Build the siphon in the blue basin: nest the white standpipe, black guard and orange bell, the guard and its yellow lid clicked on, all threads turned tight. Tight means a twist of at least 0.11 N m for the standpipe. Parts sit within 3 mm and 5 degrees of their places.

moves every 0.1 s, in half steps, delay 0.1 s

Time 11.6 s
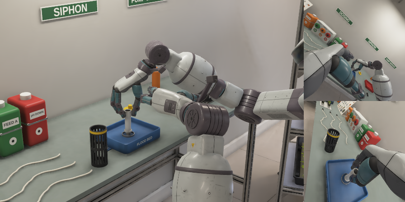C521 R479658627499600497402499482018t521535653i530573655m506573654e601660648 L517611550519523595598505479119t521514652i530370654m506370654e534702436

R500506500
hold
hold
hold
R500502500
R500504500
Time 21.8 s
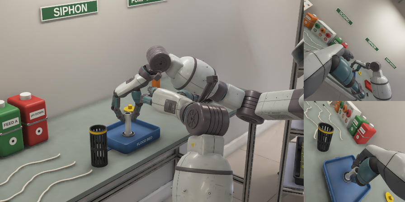C521 R480662626501600499400501508018t520537653i530576654m506575654e603661648 L517611550519523595598505479119t521514652i530370654m506370654e534702436

R499498502503536500500t504526492
R499498502501536498500t505529490i500483494m501491496
R497498500501536498500m500491496
R499498502502534501500t505531489i499482493m500490496
R500498500502522501500
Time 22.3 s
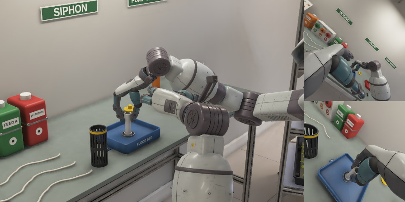C521 R479662627501600500408501540018t520537653i531575654m506575654e599663646 L517611550519523595598505479119t521514652i530370654m506370654e534702436

hold
hold
hold
hold
R499498502500514500500
R499498502500528500500
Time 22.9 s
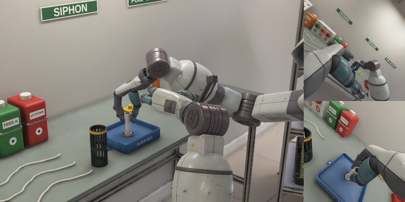C521 R479662627500600500411500546017t520537653i530575654m506574654e599663646 L517611550519523595598505479119t521514652i530370654m506370654e534702436

R499498502501534498500
R499498502501534498500
R499498502501536498500
R500498500500536500500t506531489e474496488
R500498500500536500500
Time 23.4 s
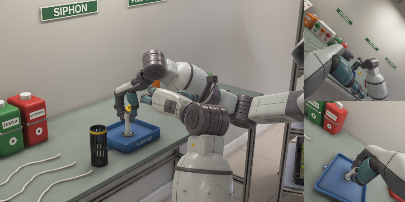C521 R479662627501600500430501571017t520537653i530575654m506574654e592664642 L517611550519523596598505479119t521514652i530370654m506370654e534702436

R500498500501536498500
R499498502501534498500
R497498500503534500500e477474499
R498496499503534500500e489428528
R500496500501534498500e495388546
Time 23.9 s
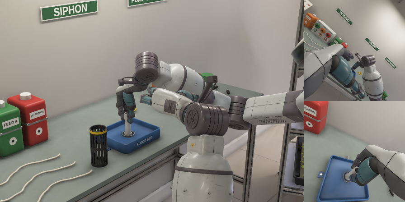C521 R479663627501600500453501588017t521537653i530575654m506574654e586662639 L517611550519523596598505479119t521514652i530370654m506370654e534702436

R500496503500536500500e496378544
R500496503500536500500e495384533
R500496503499536502500e489390519
R500496503499532502500e484402510
R500496503500520500500e489438504
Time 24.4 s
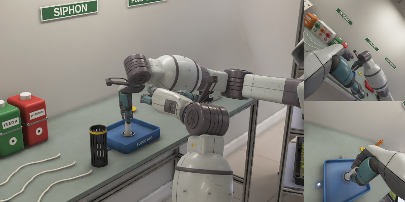C521 R479663627501600500483500598017t521537653i530575654m505575654e584634648 L517611550519523596598505479119t521514652i530370654m506370654e534702436

R500496503498508499500
hold
hold
R510496504t504524493i499486495m501493497
R520494507t501508498i500495499m500498499e515490510
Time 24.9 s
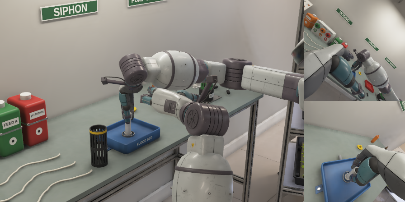C521 R479663627501600500492500600017t521537653i530575654m505574654e583626649 L517611550519523596598505479119t521514652i530370654m506370654e534702436

R528494514t499500500i500499500m500501500e527480518
R534494522t497500500i500500499e534470522
R529496531500500500500t496501499m500503501e533462520
R515498532i500502500m500503500e528466516
R496502523t500499499i500504500m500504500e510480506
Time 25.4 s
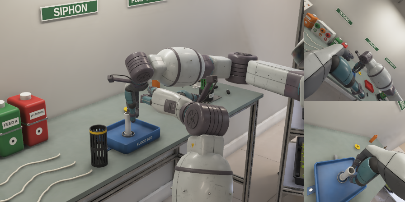C521 R485661632500600500493500600021t521534653i530576654m506575654e591619654 L518611550519523595598506479119t521514652i530370654m506370654e534702436

R484502510500496500500t500495500i500507501m500509500
R476500497500484500500t501491500i500510500m500511500
R472500489500470500500t504490501i499510501m500511501
R469500487500464500500t507492500
R466500487502462501500t509496500m500503500
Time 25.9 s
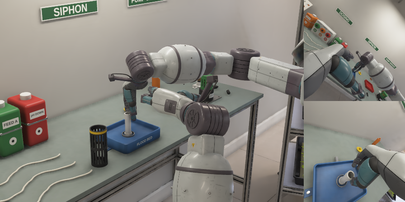C521 R482662633501600500481500598042t515525653i530587654m506587654e591618654 L518611550519523595598506479119t521514652i530370654m506370654e534702436

R465500491500462503500t510501500i500501500e509494505
R467500498499462502500t508505501
R470500503499462502500t505507500
R473500506499460502500t502509500
R478502507499460502500t499510499e518514507
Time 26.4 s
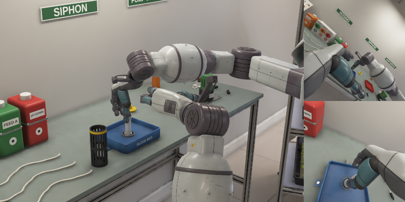C521 R473662631501600500449500586052t526518654i530590655m506590654e592617655 L517611549519523596598505479119t521514652i530370654m506370654e534703436

R481502510502462501500t497509499
R487502512502462501500t495508499
R493502515499460502500t493506500
R498502514499460502500t492503500
R505502515499460502500t490500500
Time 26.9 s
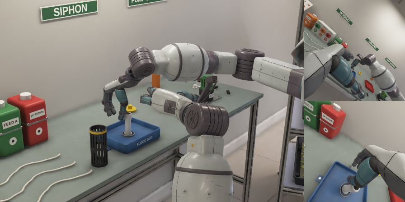C521 R468661633500600500421500562039t529531653i530590655m506590654e598619657 L517611549519523596598505479119t521514652i530370654m506370654e534702436

R512506511499458502500t489495500
R516508506499458502500t489491500e539498516
R518506497500458500500t492487501
R519504490502460501500t496485501
R517502483500460503500t500488501
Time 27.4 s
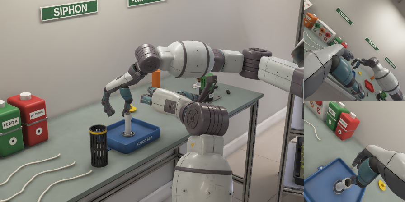C521 R471662634501600500405501530041t516529652i530590655m506590654e606619660 L517611550519523595598505479119t521514652i530370654m506370654e534703436

R517502480499460502500t502493501
R514500478497462500500t503496501
R511500475498462499500t504499501
R508500473500462500500t505501500
R508500473500464500500t505503500e500496500
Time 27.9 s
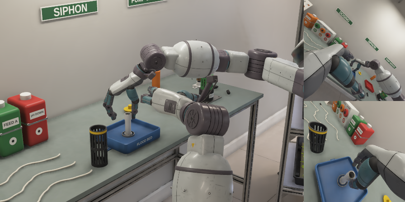C521 R475662629500600501400500495051t517518654i530590655m506590654e610621661 L517611550519523595598505479119t521514652i530370654m506370654e534703436

R512500484497478500500t506505500e509496502
R517500496497492500500t505506500
R521504503t504507500
R520504504t501505500
R515502505t499503500
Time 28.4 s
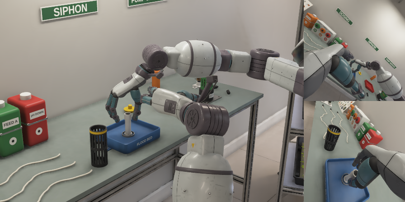C521 R479662626500600500402500482045t523524654i530590655m506590654e613621662 L517611549519523595598505479119t521514652i530370654m506370654e534702436

Rt498501500
R500500500
hold
hold
hold
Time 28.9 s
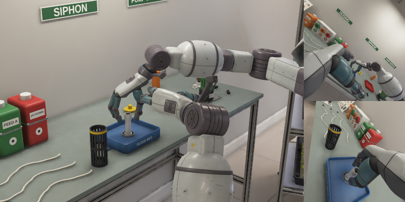C521 R480662626500600500402500482044t521526654i530590655m506590654e614621662 L517611550519523596598505479119t521514652i530370654m506370654e534702436

R500502500t500504500i500496500m500497500
Rt500506500i500494500m500495500
hold
R500498500t500505500i500494500m500495500
Rt500505500i500494500m500496500
Rt500505500i500494500m500496500
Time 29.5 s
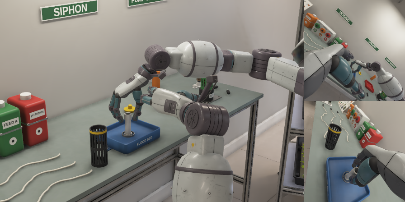C521 R480663626500600500402500482030t522533654i530582655m506584654e614621662 L517611550519523595598505479119t521514652i530370654m506370654e534702436

Rt500505500i500494500m500495500
Rt500499500i500494500
Ri500499499m500495500
Rt500499499i500500499m500495500
Rm500495500
